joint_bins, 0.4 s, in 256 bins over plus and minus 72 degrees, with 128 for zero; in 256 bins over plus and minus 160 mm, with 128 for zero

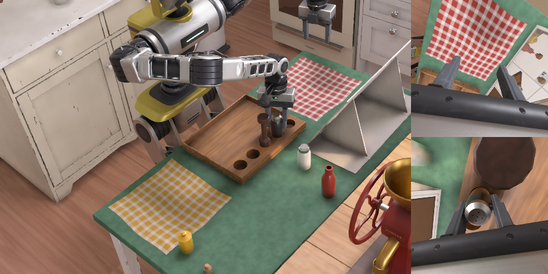R joints 104 -7 -116 90 -80 72 152, 372 63 76, 9 -15 -99, -86 -51 0, 39. L joints 142 92 -126 126 -81 104 -38, 300 371 208, 0 0 -100, 96 26 0, 64. Torso joints 432. Base. Camera 1312 -1004 1320, -58 47 -67, 71 70 -12

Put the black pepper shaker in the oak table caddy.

126 127 126 127 127 127 129 68 128 128 128 128 128 128 128 148 128 128 128 128
